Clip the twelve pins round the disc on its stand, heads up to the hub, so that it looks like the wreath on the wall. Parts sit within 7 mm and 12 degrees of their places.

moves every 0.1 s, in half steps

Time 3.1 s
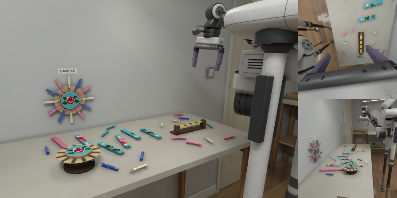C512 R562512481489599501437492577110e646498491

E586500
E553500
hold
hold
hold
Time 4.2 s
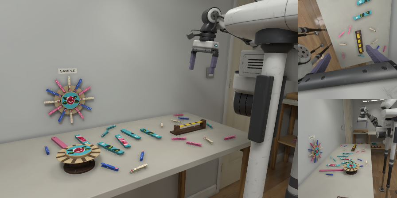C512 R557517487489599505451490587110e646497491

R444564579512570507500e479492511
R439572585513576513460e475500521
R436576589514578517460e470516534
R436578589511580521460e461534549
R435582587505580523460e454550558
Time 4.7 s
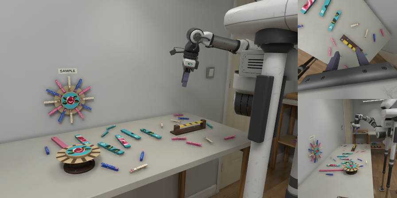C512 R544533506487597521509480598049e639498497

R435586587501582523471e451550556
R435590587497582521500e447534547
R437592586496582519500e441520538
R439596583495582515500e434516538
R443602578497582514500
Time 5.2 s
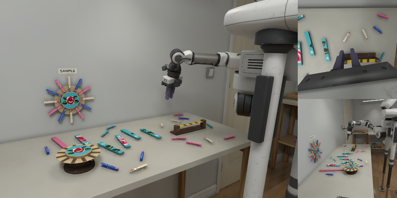C512 R527558529490596528577489563020e624506509

R449608572500582512500
R458608561506578513500
R466606546509572513500
R476594530509560513500
R487578516508548512500
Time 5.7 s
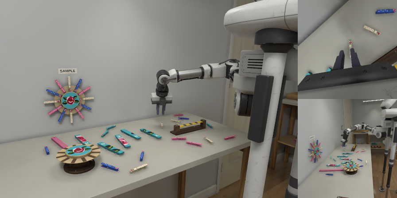C512 R519581541499594535599497512020e608514516

R494546506505528508500
hold
hold
hold
hold
R506500491
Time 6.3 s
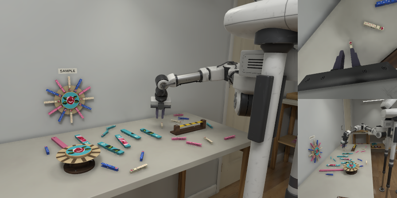C512 R518587542500593537600500500020e607517518

R514500481500502500500
R518500476
R516500480499502498500
R508500487499502498500
R504500495
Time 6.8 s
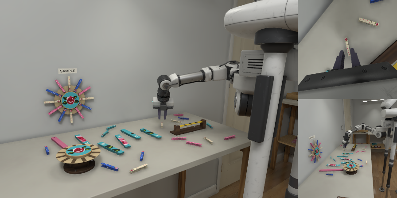C512 R521587537501593537600500498020e609516517

hold
hold
R501516509
R499532517498502501500
R500540514
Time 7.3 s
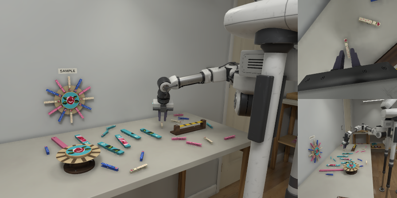C512 R521590539501593536600500497020e609518517

R499536506
R500534500
R500530500
R500524500
R500516500
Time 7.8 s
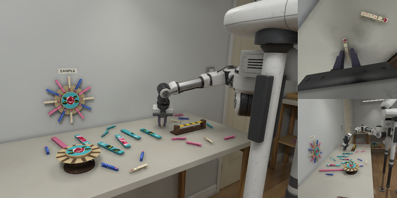C512 R521598540501593536600500497020e608522518

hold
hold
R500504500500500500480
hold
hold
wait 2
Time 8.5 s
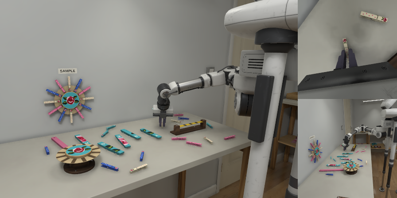C512 R521598539501593537600500497009e608522518

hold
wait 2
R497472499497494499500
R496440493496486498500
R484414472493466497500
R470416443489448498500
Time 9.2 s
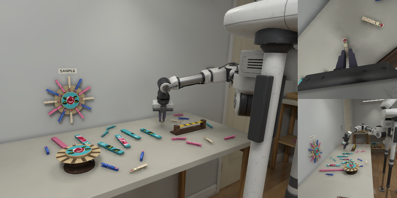C512 R520588537498594534600499508009e610517517

R451436413488434500500
R440460393493428504500
R433482382500424507500
R433494379507424507500
R430500378510426505500
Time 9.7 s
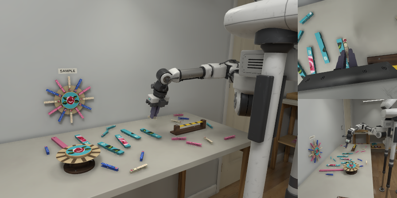C512 R506579512478594524577501564009e606515517

R430500378511428502500e430510510
R431500380509428496500e413504506
R433500379507428493500
R433500379502428489500
R432500377497428488500
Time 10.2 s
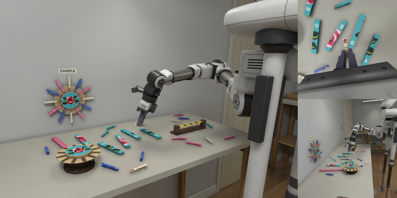C512 R488579482469594514524494597009e584515518

R430500378492426491500
R431500380488426496500
R436502387488428503500
R442504397490434507500
R452508415493446512500
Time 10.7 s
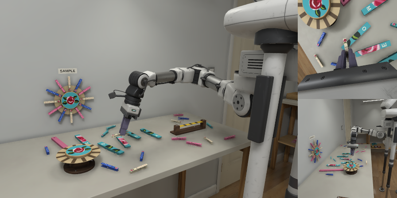C512 R473579455471595490468501595009e561523514

R464510433496458512500
R479510461498476508500
hold
hold
hold
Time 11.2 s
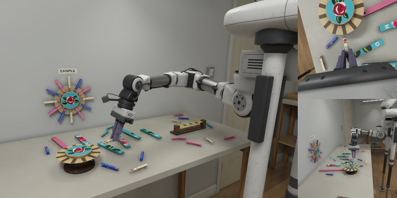C512 R467581443469593480446500584009e554527513

R494510499
R489522498
R488528496
R492526498
R496518498
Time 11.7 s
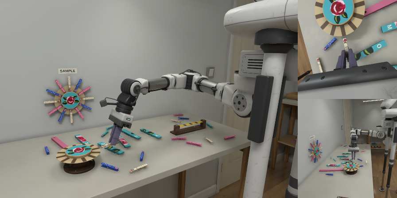C512 R465585443470593480446500584009e552529512

hold
R500500500
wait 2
R499500498
R496498498
R492498495500498500500
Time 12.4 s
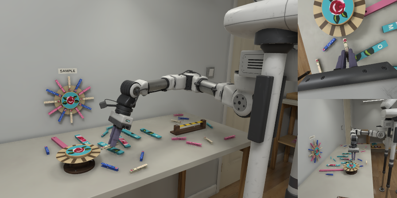C512 R464586443469593480446500584009e552529512

R492498495
R491500494
R491500494
R491500494
R488500493
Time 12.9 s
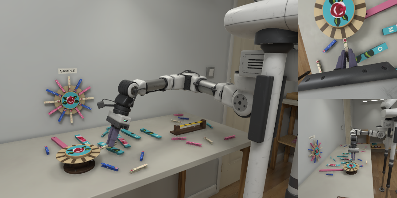C512 R463586442470593480445500584009e550529511

R486500490
R483500489
R481500486
R479500485
R479500485
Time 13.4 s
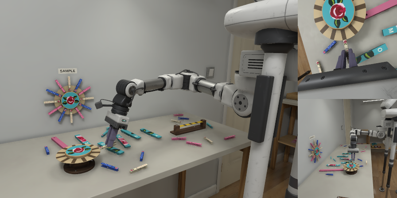C512 R462586441471594481445500584010e548529509

R479500485
R480500484
R481500486
R481500486
R481500486
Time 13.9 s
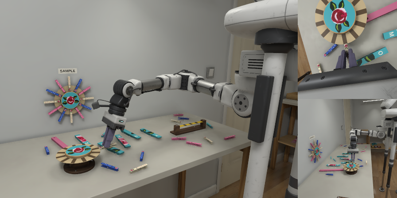C512 R459586440471594481445500584009e545529508

R481500486
hold
R491500494
hold
hold
R498500497
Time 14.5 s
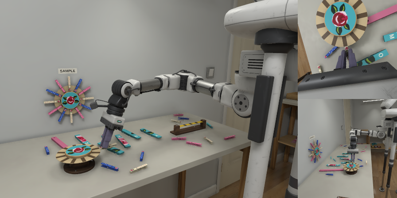C512 R458586439471594481445500584009e544529507

R506500501
R520500506498500504500
R536502508
R548504497498500504500
R556510483498500504500
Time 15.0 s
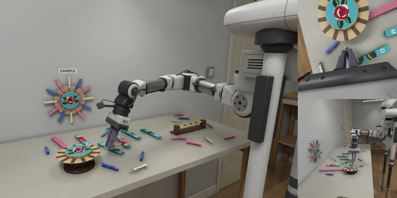C512 R462586439469593479445500584009e550529511

R559518474498500504500
R560522471495500503500e528518513
R547528477495500503500e526526514
R532530484496500505500
R515530493
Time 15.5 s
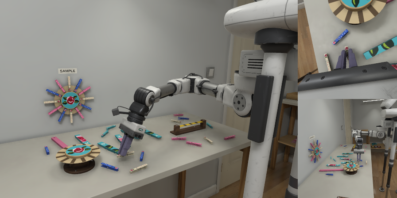C512 R475591433465591477445500584009e557534514

R505526497
R500516500
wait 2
R500500500
hold
R500502500
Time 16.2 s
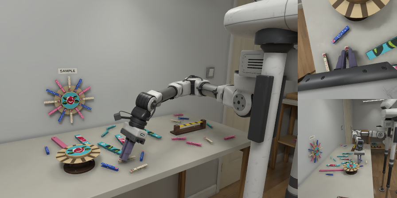C512 R477596433464590476445500584009e557536514

R500504500
R500508500
R500510500
R500500500
hold
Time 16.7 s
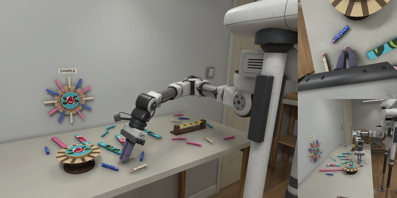C512 R477596433464590476445500584009e557536514

hold
hold
hold
hold
R500500500500500500511
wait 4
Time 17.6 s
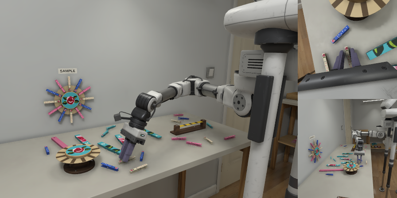C512 R477596433464590476445500584020e557536514

hold
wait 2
R502482499
R503464501501500497500
R514462507505500492500
R524476515508500487500
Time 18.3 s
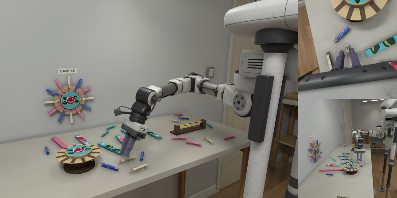C512 R479590434467592478445500584020e557532514

R530488521510500486500
R529494519508500487500
R519498511
R508500505502500496500
hold
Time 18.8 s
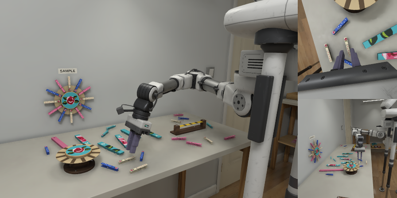C512 R483589437474595483445500584020e558528514

hold
hold
R493516497500496500500
R490532495500494500500
R491542494
R496540498
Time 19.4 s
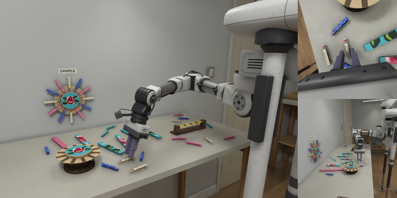C512 R482594436474595482443500582020e556530514

R500530500
R501518502
hold
R500504500
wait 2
R500504500500500500480
hold
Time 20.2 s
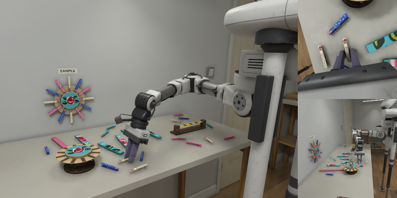C512 R482598436474595482443500582020e556532514

hold
hold
hold
hold
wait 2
R500482500
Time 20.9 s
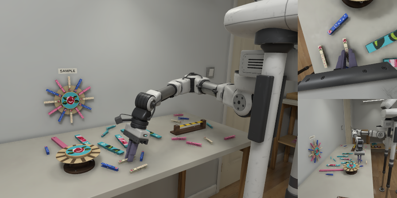C512 R482598436474595482443500582009e556532514

R496458501
R478444507
R460448516500502500500
R443464523500504500500
R436478527500504500500
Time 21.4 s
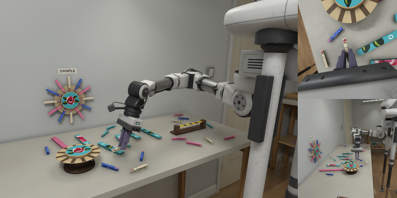C512 R473587439474595483444500583009e554527513

R440492525500504500500
R449496521
R472500511
R489500505
hold
hold
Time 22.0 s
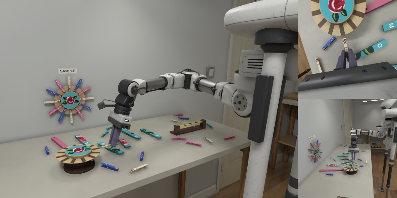C512 R465586443474595483446500584009e550528510

hold
R501500497
R499500496500502500500
R497500495500504500500
R497500495
R496500493500502500500
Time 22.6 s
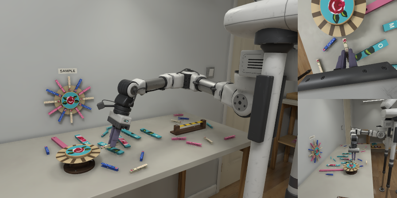C512 R465586442473595483447500585009e549527510

R494500494
R491500494
R490500495
R490500495
R490500495
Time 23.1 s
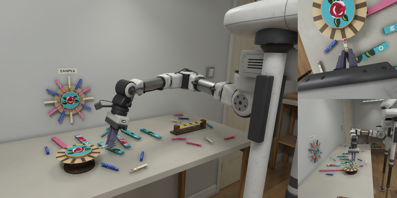C512 R462586441473595484448500585009e547527509

R491500494
R490500492
R486500490
R500500500
hold
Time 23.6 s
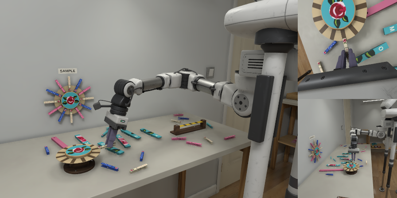C512 R462586440474595484448500585009e546527508

R500502500
hold
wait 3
R497500495
R494500494
R491500494
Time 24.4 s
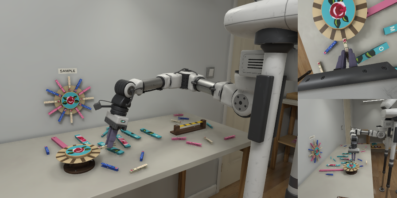C512 R462586440474595484448500585009e546527508

R488500493
R487500492
R485500491
R483500489
R488502493
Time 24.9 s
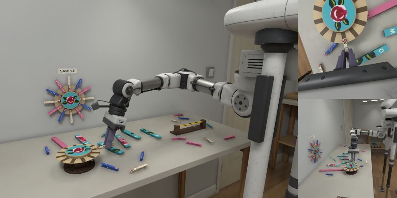C512 R460586439474595484448500585010e544527507

R494500494
R495500496
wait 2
R495500496
R492500495
R488500493
R485500491
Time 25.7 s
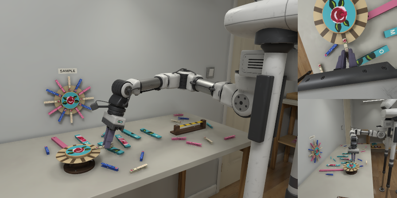C512 R460586439474595484448500585009e543527507

R483500489
R486500490
R487500492
hold
hold
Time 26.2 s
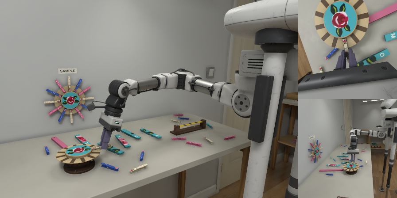C512 R457587437474595484448500585010e541527505

hold
hold
R500500500500500500500
hold
hold
hold
R500500500500500500511
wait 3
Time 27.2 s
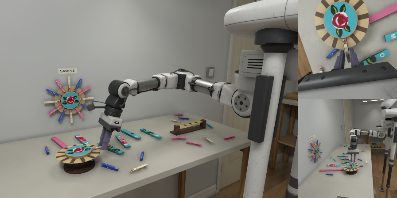C512 R457587437474595484448500585020e541527505

hold
hold
R507476510497510499500
R516454525494522499500
R539456556491542497500
R558476582490560495500
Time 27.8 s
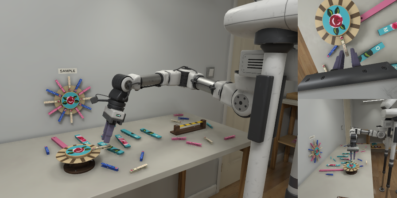C512 R460580442472595485460503592020e547524508

R573490601490574495500
R576494606491578497500
R578498609493578500500
R578500609496580501500
R578502609497580502500
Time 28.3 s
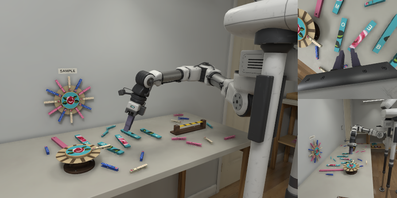C512 R479579468467594498525511596020e575519518

R577502607499580503500
R578502609498580504500e602488503
R578500609499580506500e596492497
R578500609497580507500
R578500609495580508500
